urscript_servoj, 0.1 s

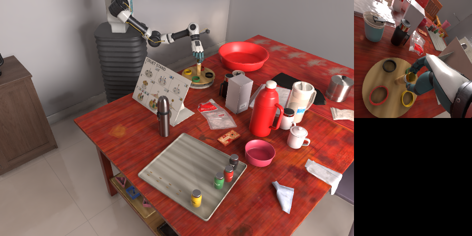R joints 44 -4 67 -38 -96 65, 598 -297 173, 0 1 -100, 31 -95 -1, 35, tips 15 22 124, 24 71 125, 7 71 125, -10 41 59, -21 41 53. Torso joints 341. Base. Camera 538 -2105 1124, -4 77 -64, 100 5 0
servoj([0.7731, -0.0633, 1.1717, -0.6643, -1.6712, 1.1430])
rq_move(163)
set_thumb([0.015, 0.022, 0.124])
set_index([0.024, 0.071, 0.125])
set_middle([0.007, 0.071, 0.125])
set_ring([-0.010, 0.041, 0.059])
set_little([-0.021, 0.041, 0.053])
set_torso([0.341])
set_base([0.000, 0.000, 0.0000])

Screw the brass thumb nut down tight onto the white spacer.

servoj([0.6575, -0.0044, 1.4160, -0.4312, -1.5327, 0.6531])
set_index([0.024, 0.072, 0.125])
set_ring([-0.010, 0.041, 0.063])
set_little([-0.022, 0.040, 0.057])
set_base([0.000, 0.000, 0.0001])
